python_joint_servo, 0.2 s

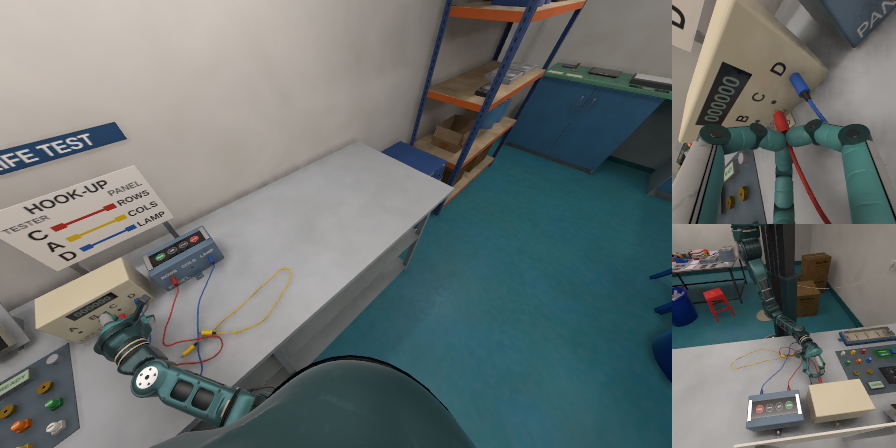R joints -84 18 80 85 17 91, 211 618 52, 34 79 -52, -18 -48 -86, 2, tips 0 -7 135, 10 6 138, -7 4 136. Torso joints 588. Base. Camera 108 15 682, 66 12 -74, 18 -98 0
arm.servo_j([-1.474, 0.319, 1.390, 1.487, 0.296, 1.589])
arm.gripper.move(0.002)
arm.move_thumb(0.000, -0.007, 0.135)
arm.move_index(0.010, 0.006, 0.138)
arm.move_middle(-0.007, 0.004, 0.136)
torso.move(0.588)
base.move(0.000, 0.000, 0.000)

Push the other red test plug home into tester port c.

arm.servo_j([-1.488, 0.330, 1.391, 1.600, 0.296, 1.381])
arm.gripper.move(0.000)
arm.move_thumb(0.000, -0.005, 0.134)
arm.move_index(0.000, 0.000, 0.130)
arm.move_middle(-0.001, 0.000, 0.131)
